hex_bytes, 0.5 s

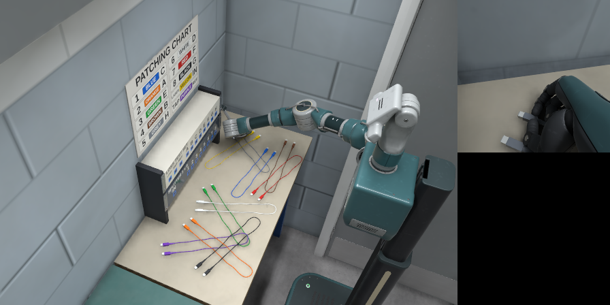R 86 1345 1446, -26 85 46, 83 -5 55, 0, tips 18 35 106, 19 56 108, 6 44 63, -10 41 57, -22 42 51. Base. Camera 1345, 3 72 69, 100 -4 0

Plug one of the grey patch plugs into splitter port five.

90488B582800800800FE97F97C882A7F083A82A8008008007FF81D7EC800800800800800800
